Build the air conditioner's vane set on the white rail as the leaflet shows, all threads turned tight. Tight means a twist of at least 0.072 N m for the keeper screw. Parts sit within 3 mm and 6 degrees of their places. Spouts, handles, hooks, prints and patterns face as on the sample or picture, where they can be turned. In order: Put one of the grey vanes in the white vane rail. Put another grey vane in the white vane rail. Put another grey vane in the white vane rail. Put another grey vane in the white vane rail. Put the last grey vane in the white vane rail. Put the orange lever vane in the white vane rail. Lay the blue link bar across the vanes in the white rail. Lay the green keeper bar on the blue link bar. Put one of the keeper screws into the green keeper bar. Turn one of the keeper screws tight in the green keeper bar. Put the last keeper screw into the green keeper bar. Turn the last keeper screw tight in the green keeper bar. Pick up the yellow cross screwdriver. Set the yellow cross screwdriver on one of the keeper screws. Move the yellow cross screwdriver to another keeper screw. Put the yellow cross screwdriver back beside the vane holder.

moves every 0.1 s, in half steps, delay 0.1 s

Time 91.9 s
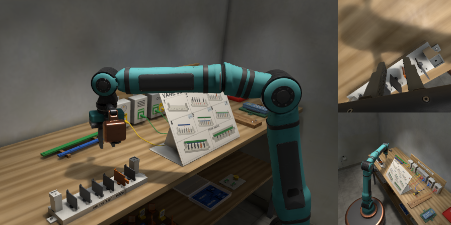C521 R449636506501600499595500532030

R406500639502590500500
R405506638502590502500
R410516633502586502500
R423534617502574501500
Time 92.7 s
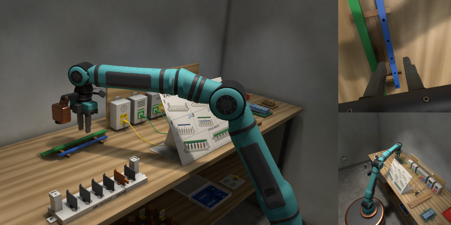C521 R420645548500600499581499441030

hold
hold
hold
hold
R503508498
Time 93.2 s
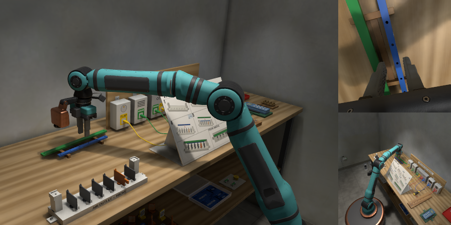C521 R419649550500600500579500439030

R503520498
R502536499
R502548499
R502552499
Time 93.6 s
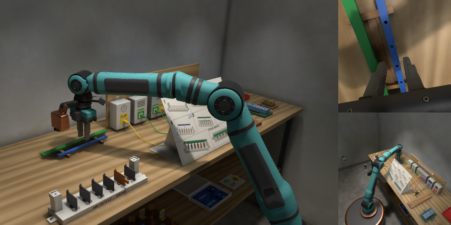C521 R419653550500600500579500439030

R502548499
R503536500
R503522500
R503510500
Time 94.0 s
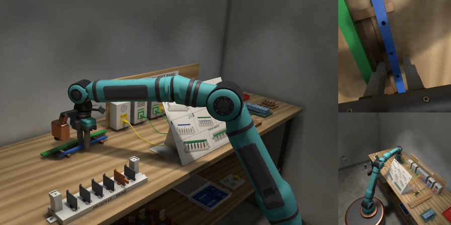C521 R419662550500600500579500439030

hold
hold
R503496500500500500470
hold
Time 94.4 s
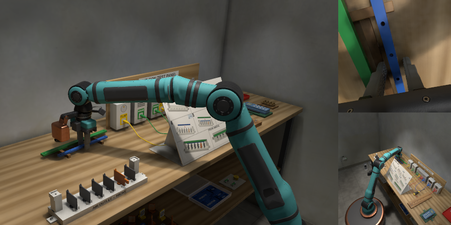C521 R419663550500600500579500439030

hold
hold
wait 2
R503482500
R503464500
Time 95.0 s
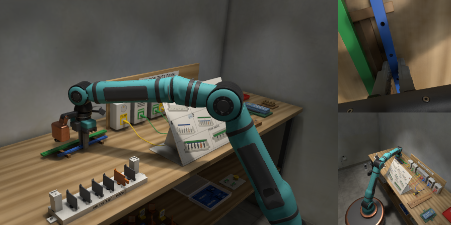C521 R419663550500600500579500439013

R502432499
R503410498
R507392492
R512392480
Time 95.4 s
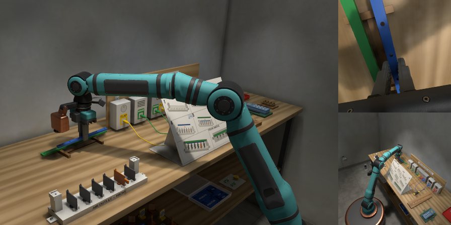C521 R419651549500600500579500439013

R526412445
R539440409500502500500
R552468381500504500500
R557484369500504500500
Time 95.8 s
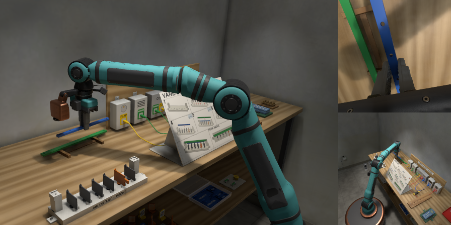C521 R423637538500600500579500438013

R560494363500504500500
R561496361499504498500
R561498363497504500500
R559498364497504500500
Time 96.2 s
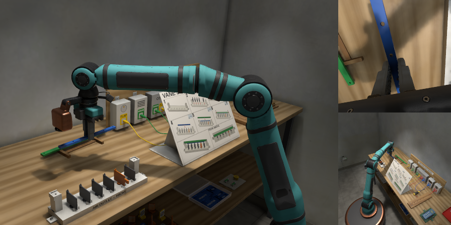C521 R434636514500600501577500436013

R560496363498504501500
R560496363500504500500
R557502372500504500500
R549510389499504498500
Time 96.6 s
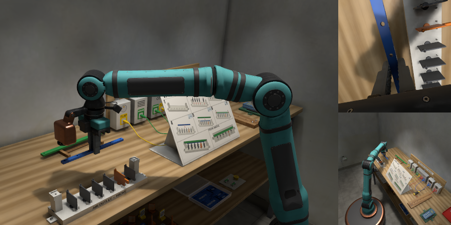C521 R444636489500600501575501434013

R536528420
R521546452497502500500
R510552478
R505544493
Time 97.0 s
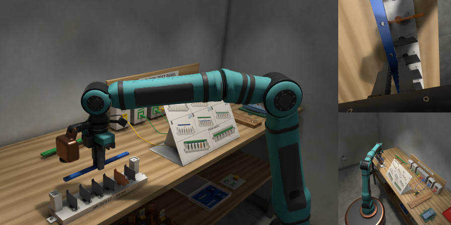C521 R450642475500600500574500433013

R503524497
R503510500
hold
hold
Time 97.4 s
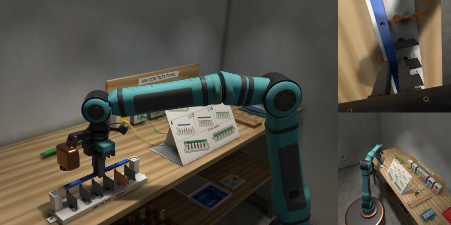C521 R450647475500600499574499433013

R503496500
hold
R503504500
R503510500501502501500
R503514500
R503512500
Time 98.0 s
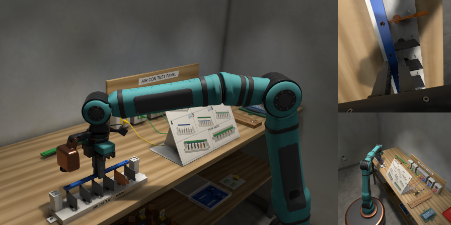C521 R450649475500600500574500432013

hold
hold
hold
hold
R501498499500500500515
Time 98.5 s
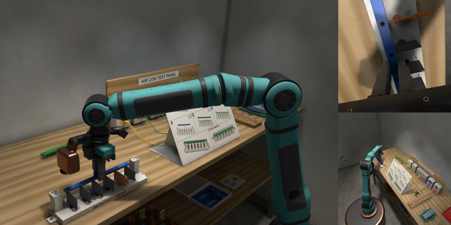C521 R450650475500600500573500432013

hold
hold
hold
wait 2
R503482500
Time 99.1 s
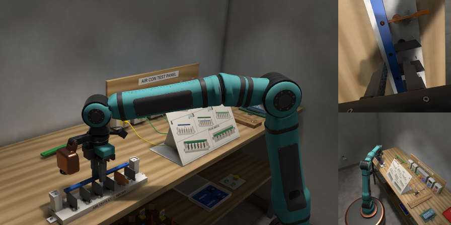C521 R450651475500600500573500432028

R503466500
R500438508
R493422522500498500506
R475432556
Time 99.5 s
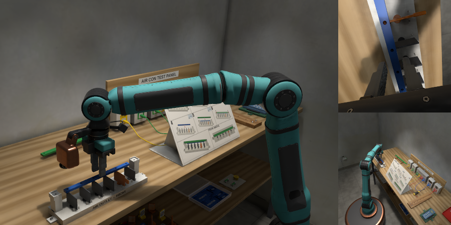C521 R449644476500600500574500432028

R456454591500498500500
R442480623500498500500
R436492636500496500500
R437496640
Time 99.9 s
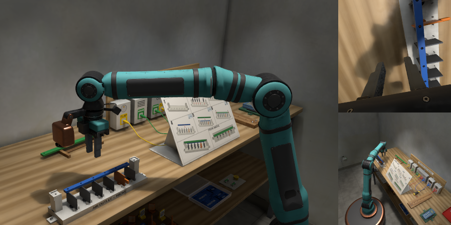C521 R441636492500600500575500433034

R435498640501496501500
R434498640501496502500
R433500640501496502500
R435500639502496499500
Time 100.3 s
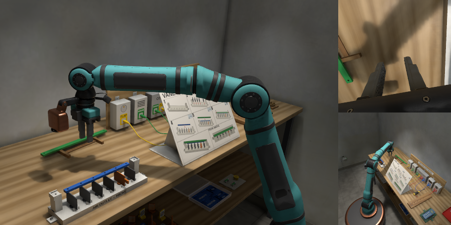C521 R429636518500600499576500435034

R437500639502496499500
R436506636501494502500
R439516630501496502500
R448534608501496502500
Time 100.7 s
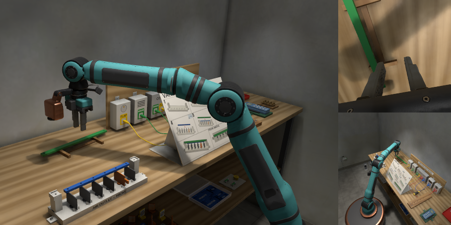C521 R417638542500600499578500438034

R462550584
R478550550
R491540525
R499524508
